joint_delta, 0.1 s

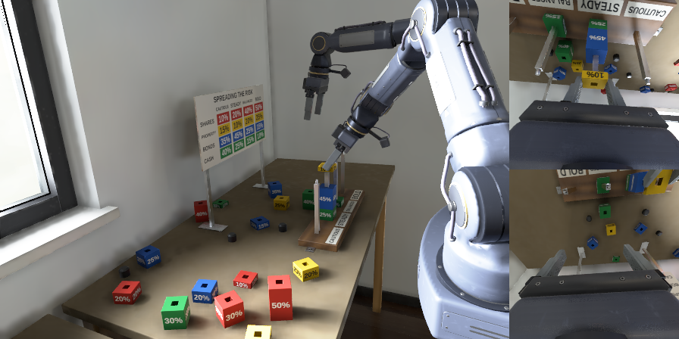R joints 10 30 10 62 -24 79 -7, 578 -331 324, 17 2 -99, -11 99 0, 110. L joints -67 59 -17 80 -38 47 85, 465 -187 198, 57 6 -82, -12 99 0, 44. Torso joints 536. Base. Camera 103 771 493, 53 -80 -29, -84 -53 -6

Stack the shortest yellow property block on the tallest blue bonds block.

L500505498502499494504489
